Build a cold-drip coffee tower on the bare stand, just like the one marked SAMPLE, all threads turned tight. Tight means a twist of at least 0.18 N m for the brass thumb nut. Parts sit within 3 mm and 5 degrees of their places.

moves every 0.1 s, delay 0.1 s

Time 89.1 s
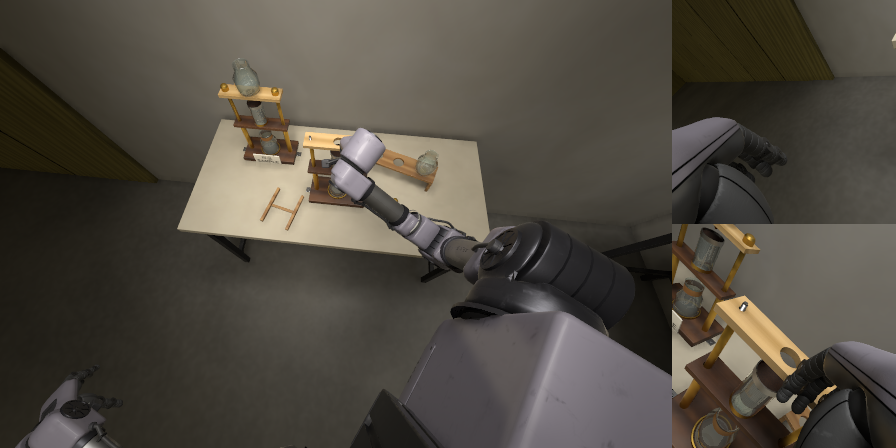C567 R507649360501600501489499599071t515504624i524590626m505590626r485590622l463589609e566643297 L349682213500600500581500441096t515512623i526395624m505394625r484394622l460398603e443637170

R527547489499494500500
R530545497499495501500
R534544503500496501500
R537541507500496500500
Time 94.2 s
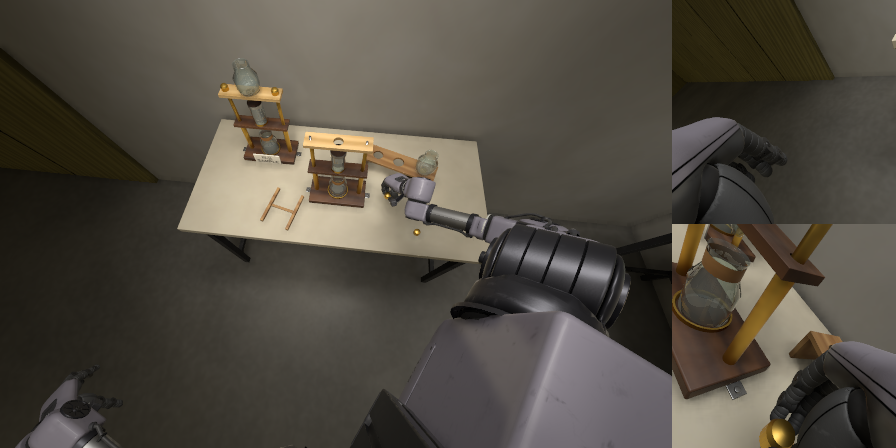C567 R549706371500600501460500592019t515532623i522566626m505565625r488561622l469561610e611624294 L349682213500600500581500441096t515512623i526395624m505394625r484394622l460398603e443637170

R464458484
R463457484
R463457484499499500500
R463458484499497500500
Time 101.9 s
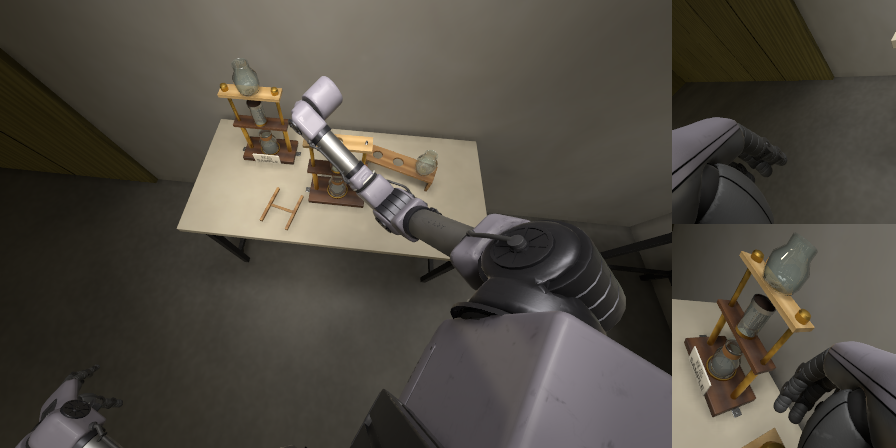C567 R474646394499600502454498589055t512508624i523578625m505578625r486578622l465579610e535630315 L349682213500600500581500441096t515512623i526395624m505394625r484394622l460398603e443637170

R485499513500500500500t505507500
R492499524501499500500t503510500
R501499530t500512500
R515499517t497511500
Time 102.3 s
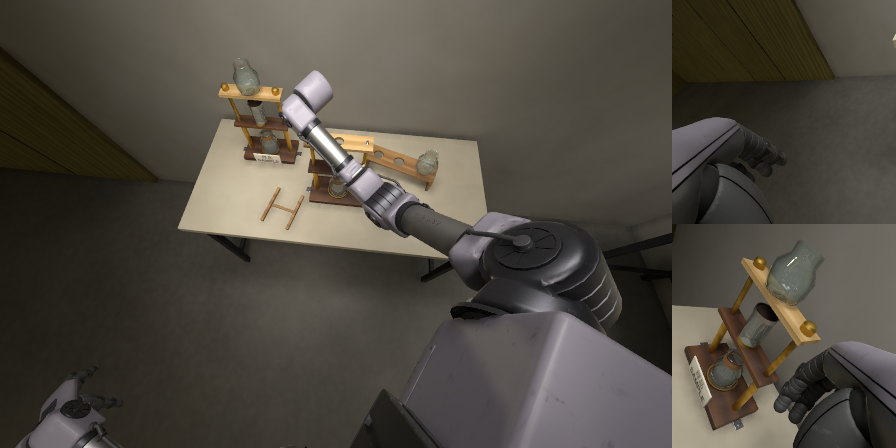C567 R469646401498600502454498589053t520510625i523578625m505578625r486578622l465579610e529626317 L349682213500600500581500441096t515512623i526395624m505394625r484394622l460398603e444637170

R524500496500499500500t497504500
R520501482t497500500
R510502481500499500500t498495500
R499502482t500490500
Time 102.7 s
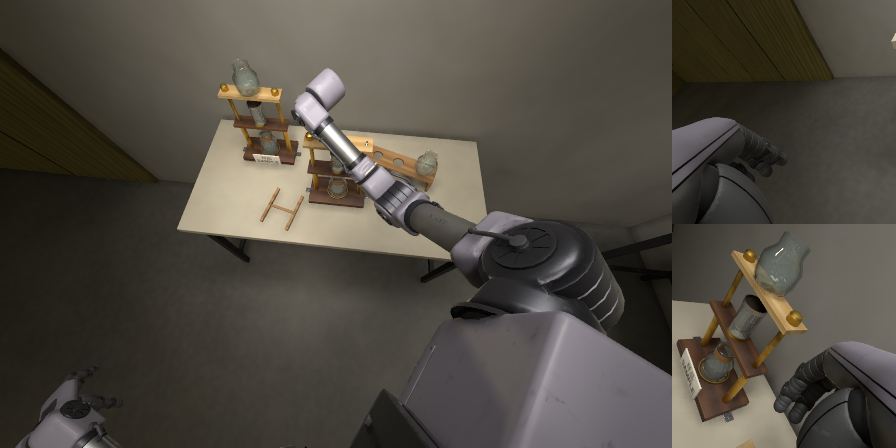C567 R477645400499600503453497588040t514524624i523578625m505578625r486578622l465579610e536627319 L349682214500600500581500441096t515512623i526395624m505394625r484394622l460398603e443637170

R492502483499499500500t502489501
R484502488t505491501
R480501495t507495501
R480500504500499501500t507501500
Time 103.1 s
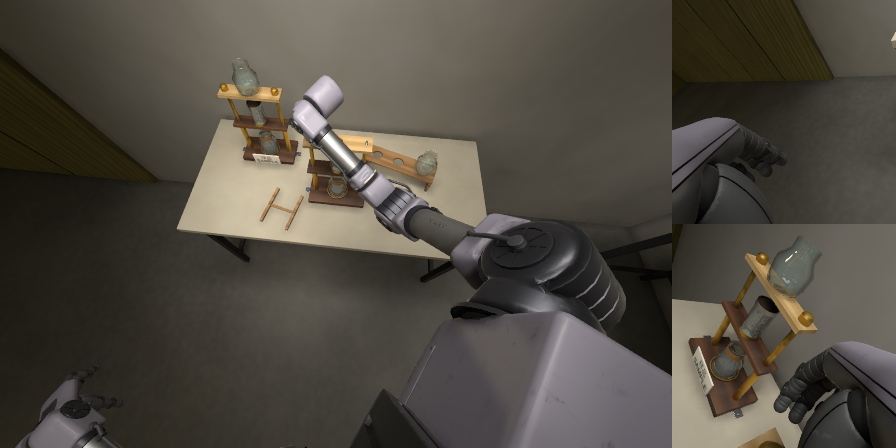C567 R474646394499600502451498587055t512508624i523578625m505578625r486578622l465579610e536630316 L349682213500600500581500441096t515512623i526395624m505394625r484394622l460398603e443637170

R485499513t505506500
R492499524t503509500
R499499530t500512500
R514499518501499499500t498514500
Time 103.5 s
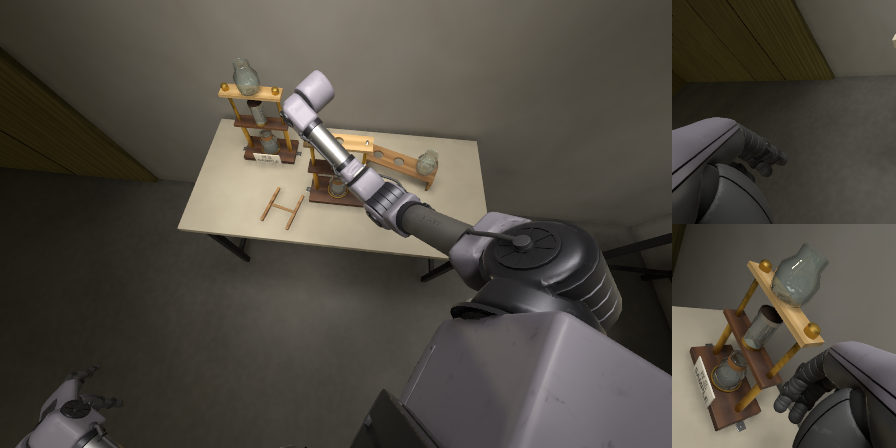C567 R469646400498600501451498587056t522507624i523578625m505578625r486578622l465579610e530626317 L349682213500600500581500441096t515512623i526395624m505394625r484394622l460398603e444637170

R524500498t496509500
R521502483500499500500t497502500
R511502481t497496500
R500502482t498489501
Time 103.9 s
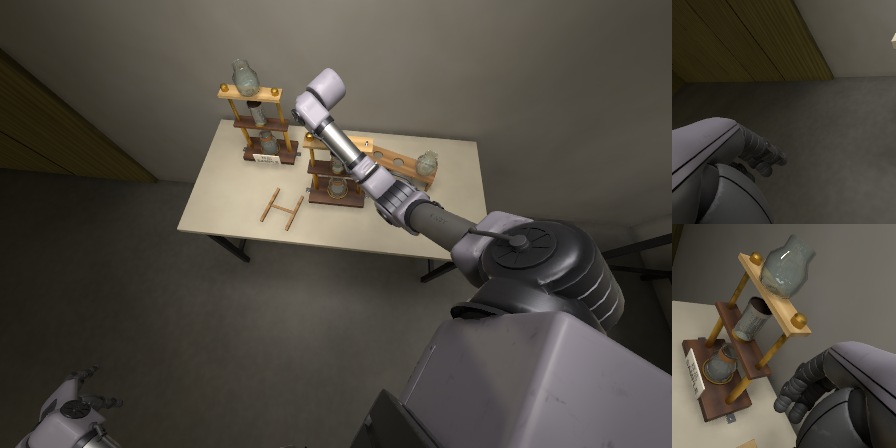C567 R476646400499600503450497586038t515525623i523578625m505578625r486578622l465579610e536627319 L349682214500600500581500441096t515512623i526395624m505394625r484394622l460398603e443637170

R492502483500499501500t501487501
R484502487t504489501
R481501494499499500500t506495500
R481501503t507501500
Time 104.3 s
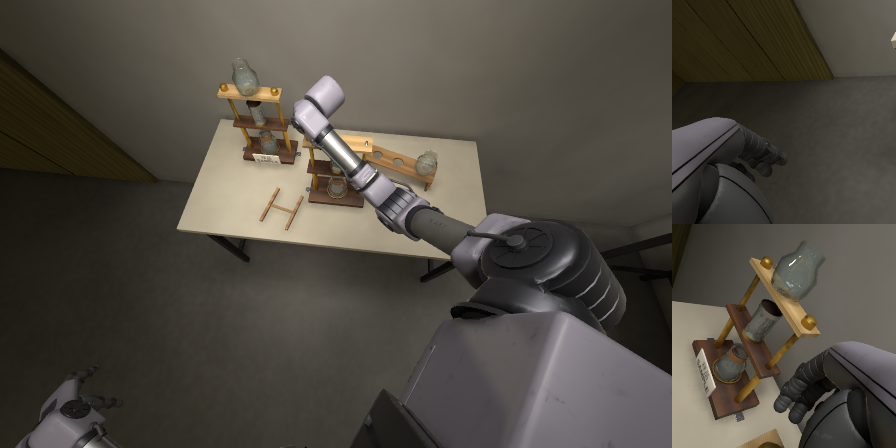C567 R474646394499600503448497586055t510508624i523578625m505578625r486578622l465579610e537630316 L349682213500600500581500441096t515512623i526395624m505394625r484394622l460398603e443637170

R484500513500500500500t506506500
R489499524t505510501
R497499530501499501500t501513500
R513499519t498516500
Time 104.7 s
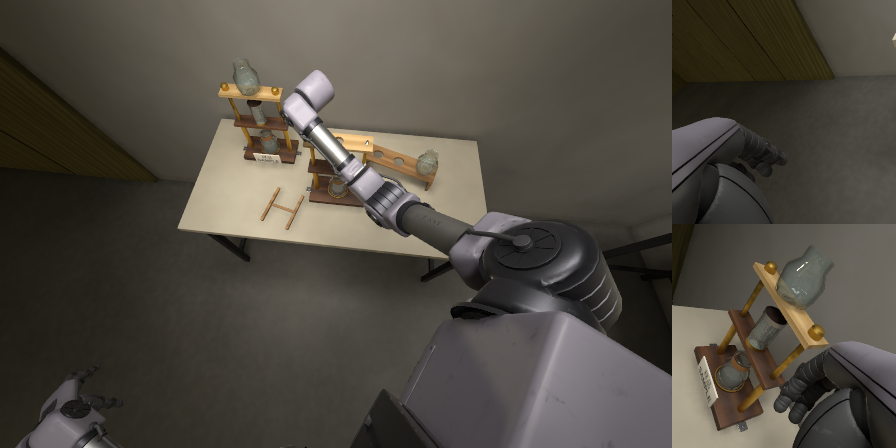C567 R468646400499600501448498585058t522505624i523578625m505578625r486578622l465579610e530626318 L349682213500600500581500441096t515512623i526395624m505394625r484394622l460398603e444637170

R525501498501499500500t497511500
R522502484t497503500
R512501481500499500500t497497500
R500502482t498489501
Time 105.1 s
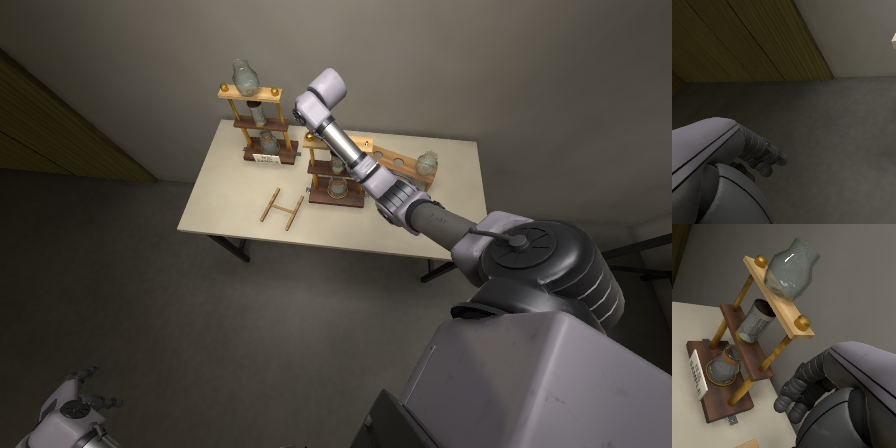C567 R476646400499600503447497585037t515526623i523578625m505578625r486578622l465579610e537627319 L349682214500600500581500441096t515512623i526395624m505394625r484394622l460398603e443637170

R492502483499499500500t500487501
R485502487t503488501
R480501493499499501500t506493501
R480500502t508499501
